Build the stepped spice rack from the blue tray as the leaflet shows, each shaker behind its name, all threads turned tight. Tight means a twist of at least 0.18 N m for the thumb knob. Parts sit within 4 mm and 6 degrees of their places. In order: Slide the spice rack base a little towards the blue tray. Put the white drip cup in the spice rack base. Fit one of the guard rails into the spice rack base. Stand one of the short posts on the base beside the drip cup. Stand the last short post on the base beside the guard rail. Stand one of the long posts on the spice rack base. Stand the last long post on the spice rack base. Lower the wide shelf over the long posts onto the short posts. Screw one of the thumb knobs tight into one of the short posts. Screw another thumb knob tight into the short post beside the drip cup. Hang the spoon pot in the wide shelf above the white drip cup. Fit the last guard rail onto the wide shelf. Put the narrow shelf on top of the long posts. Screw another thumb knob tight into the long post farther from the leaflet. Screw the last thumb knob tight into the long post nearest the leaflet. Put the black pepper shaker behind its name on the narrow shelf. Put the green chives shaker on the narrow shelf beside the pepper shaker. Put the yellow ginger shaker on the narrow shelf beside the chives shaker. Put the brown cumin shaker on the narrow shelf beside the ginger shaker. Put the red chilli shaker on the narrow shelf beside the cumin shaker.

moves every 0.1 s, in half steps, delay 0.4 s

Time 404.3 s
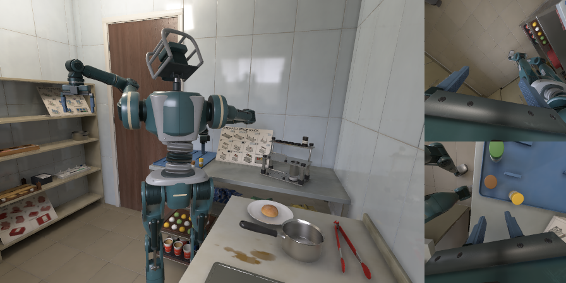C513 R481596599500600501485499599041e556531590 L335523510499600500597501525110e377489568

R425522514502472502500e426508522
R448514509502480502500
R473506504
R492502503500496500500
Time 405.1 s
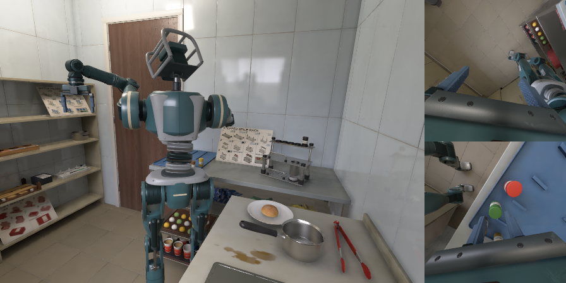C513 R453604604499600500452499588041e528537602 L335523510499600500597501525110e377489568

R500510500
R502520500
R500530500500502500500
R500532500
R500530500
R500524500
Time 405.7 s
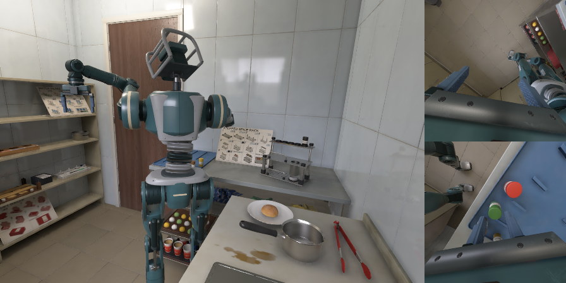C513 R453606604499600501451499587041e527538601 L335523510499600500597500525110e377489568

R500516500
R500508500
hold
R500500500500500502500
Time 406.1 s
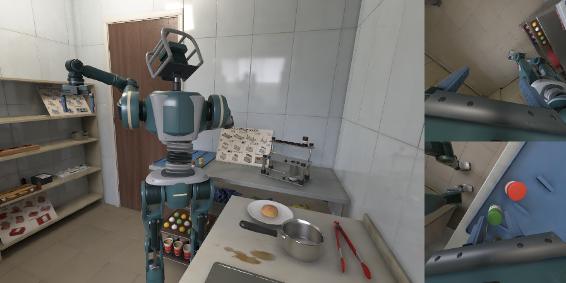C513 R453612604499600500452499588041e527541601 L335523510499600500597500525110e377489568

hold
hold
R500500500500500500460
hold
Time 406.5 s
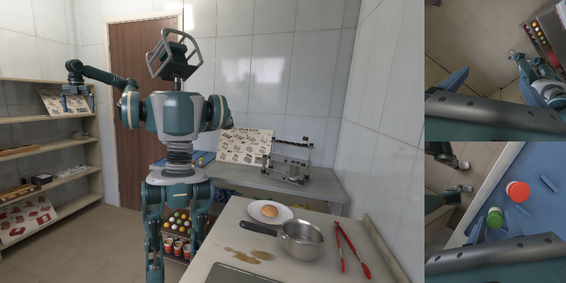C513 R453614604499600500452499588041e527542600 L335523510499600500597500525110e377489568

hold
hold
R500496500
R500490500
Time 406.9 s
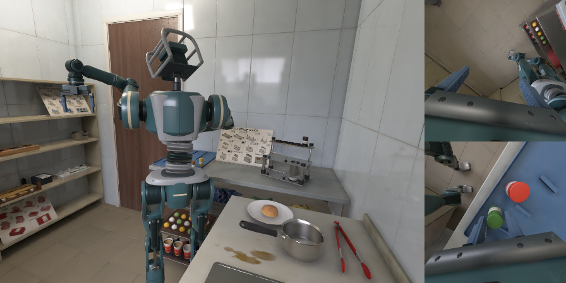C513 R453614604498600500452499588033e527542600 L335523510499600500597500525110e377489568

R500472500
R500452500
R500432500
R500416500
